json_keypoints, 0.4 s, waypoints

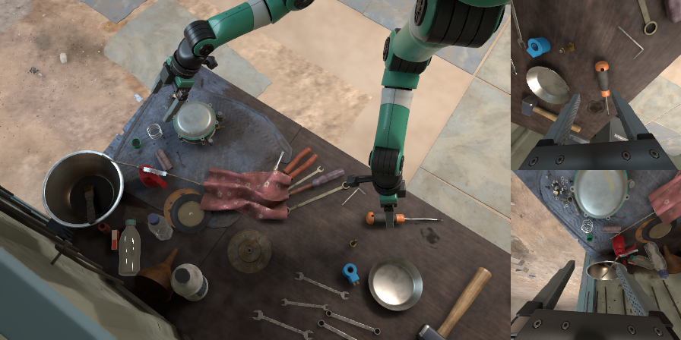R 208 -320 224, 48 -28 -83, 50 86 0, 80. L 73 308 100, 5 31 -95, -84 -50 -21, 61. Base. Camera 544 240 1351, -27 -21 -94, -58 81 -1
{"right": {"points": [150.1, -286.3, 323.6, 182.7, -363.0, 223.8, 232.9, -276.5, 223.8]}, "left": {"points": [67.1, 270.3, 214.2, 38.5, 287.7, 92.1, 106.5, 328.3, 108.8]}, "base": [0.0, 0.0, 0.000]}

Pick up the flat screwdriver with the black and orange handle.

{"right": {"points": [150.4, -286.3, 323.4, 182.9, -362.9, 223.5, 233.1, -276.4, 223.6]}, "left": {"points": [85.8, 281.0, 129.7, 31.6, 288.7, 15.5, 98.1, 335.0, 15.8]}, "base": [-0.1, 0.0, 0.000]}
